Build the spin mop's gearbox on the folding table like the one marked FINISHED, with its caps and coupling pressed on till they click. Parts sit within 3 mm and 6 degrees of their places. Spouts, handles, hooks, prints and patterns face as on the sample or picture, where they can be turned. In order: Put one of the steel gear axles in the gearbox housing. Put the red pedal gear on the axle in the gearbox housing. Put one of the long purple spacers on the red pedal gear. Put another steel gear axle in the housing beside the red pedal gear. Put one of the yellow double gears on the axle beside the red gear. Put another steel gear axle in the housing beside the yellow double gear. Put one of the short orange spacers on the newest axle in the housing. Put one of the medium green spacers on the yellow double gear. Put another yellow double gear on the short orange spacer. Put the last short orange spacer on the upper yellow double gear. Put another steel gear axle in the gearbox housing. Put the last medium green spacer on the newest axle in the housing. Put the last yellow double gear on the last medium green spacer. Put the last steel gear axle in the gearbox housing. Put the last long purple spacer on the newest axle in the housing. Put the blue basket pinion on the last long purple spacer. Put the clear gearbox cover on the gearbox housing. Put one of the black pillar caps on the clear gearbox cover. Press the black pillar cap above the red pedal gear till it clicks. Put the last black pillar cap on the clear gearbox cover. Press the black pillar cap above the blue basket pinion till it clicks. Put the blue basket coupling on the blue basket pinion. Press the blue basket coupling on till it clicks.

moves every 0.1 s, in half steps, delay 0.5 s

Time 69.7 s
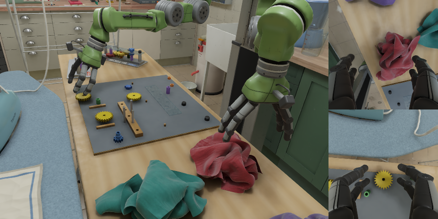C529 R429595456458588476450500587067t518458647i518541647m482541646r482458647e509540526 L560581373500600500400500491126t518574647i518426647m482426647r482574647e582538445

R502524502
R501524504
R502520502
R502514502
R502506502
R502502502
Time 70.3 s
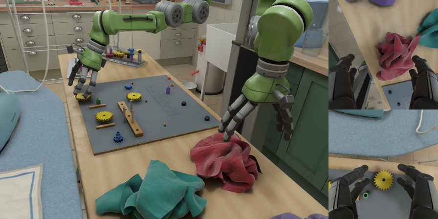C529 R429598456458588476450500587067t518458647i518541647m482541646r482458647e509541526 L560581373500600500400500491126t518574647i518426647m482426647r482574647e582538445

hold
Rt500506500i500494500m500494500r500506500
Rt500511500i500489500m500489500r500511500
Rt500508500i500493500m500492500r500508500
Rt500504499i500493499m500493499r500507499
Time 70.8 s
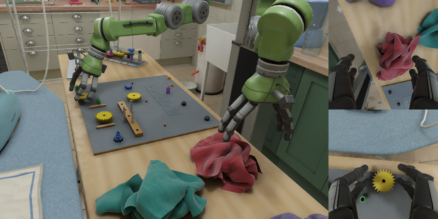C529 R429602456458588476450500587067t518458647i518541647m482541646r482458647e509542526 L560581373500600500400500491126t518574647i518426647m482426647r482574647e582538445

Rt500507498i500488497m500487497r500513497
Rt500512497i500481495m500479495r500521495
hold
hold
Rt500493503i500512504m500496501r500504501
